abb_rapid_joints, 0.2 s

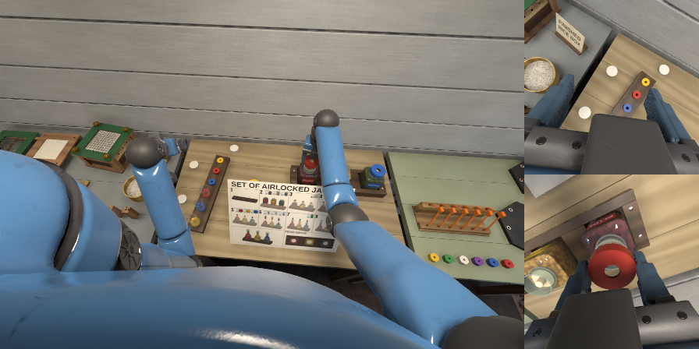R joints -16 35 67 0 -101 -160, 616 -64 170, 0 0 -100, 8 100 0, 57. L joints 30 -1 138 0 -95 0, 447 427 317, 58 33 -74, 50 -87 0, 94. Torso joints 828. Base. Camera 95 16 887, 49 12 -86, 24 -97 0
T_ROB_R: MoveAbsJ [-15.8,34.7,67.0,0.0,-101.4,-159.5], vmax, fine, tool0;
T_ROB_R: g_MoveTo 57.4;
T_ROB_L: MoveAbsJ [30.0,-1.2,137.7,0.1,-94.6,-0.1], vmax, fine, tool0;
T_ROB_L: g_MoveTo 94.0;
Set_torso [827.6];
Set_base [0.0,0.0,0.0];

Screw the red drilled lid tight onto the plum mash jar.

T_ROB_R: MoveAbsJ [-15.7,34.5,64.3,0.0,-98.4,-159.6], vmax, fine, tool0;
T_ROB_R: g_MoveTo 51.5;
Set_base [0.0,0.1,0.0];
